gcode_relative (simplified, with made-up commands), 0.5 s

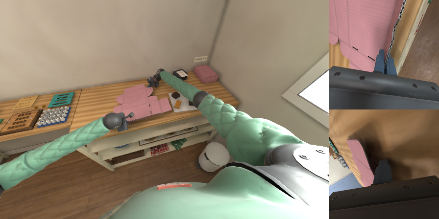R 1016 -74 18, 1 71 -71, -2 -71 -71, 0. L 624 127 63, 50 -14 -86, -87 -6 -49, 3. Base. Head -15 49. Camera 140 -19 712, 63 -17 -76, -26 -97 0

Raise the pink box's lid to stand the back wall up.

T1 G91 G1 X1.2 Y12.3 Z-0.2
T2 G91 G1 X0.6 Y-3.5 Z-16.4 A3.9 B0.0 C0.1 S0.4
